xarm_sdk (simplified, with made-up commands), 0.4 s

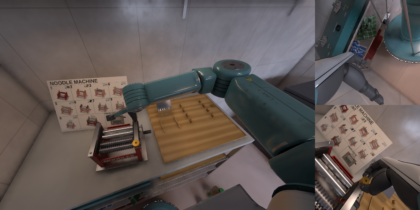R 492 -14 970, -1 0 -100, 100 5 -1, 20, tips 14 30 124, 25 64 125, 6 66 125. L 25 337 610, -38 27 -89, -88 21 44, 96, tips 15 12 123, 21 -106 124, 4 -106 125. Base. Head -17 43. Camera 151 -24 1358, 69 -22 -69, -30 -95 0
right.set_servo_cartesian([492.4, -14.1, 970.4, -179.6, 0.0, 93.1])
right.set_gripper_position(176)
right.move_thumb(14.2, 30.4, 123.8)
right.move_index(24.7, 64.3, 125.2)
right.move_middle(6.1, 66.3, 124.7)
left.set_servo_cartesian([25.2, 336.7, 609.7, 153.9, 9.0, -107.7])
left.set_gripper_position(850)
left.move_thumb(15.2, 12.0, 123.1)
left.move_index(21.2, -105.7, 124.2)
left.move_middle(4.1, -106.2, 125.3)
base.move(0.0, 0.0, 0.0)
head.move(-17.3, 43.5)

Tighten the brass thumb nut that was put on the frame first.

right.set_servo_cartesian([492.0, -13.3, 970.2, -179.6, 0.2, 46.5])
right.set_gripper_position(45)
right.move_thumb(16.9, 39.4, 121.6)
right.move_index(22.7, 58.3, 123.1)
right.move_middle(6.1, 60.4, 122.7)
left.set_servo_cartesian([25.2, 336.4, 609.9, 153.9, 9.0, -107.7])
left.move_thumb(15.1, 12.0, 123.1)
base.move(-0.1, -0.1, 0.0)
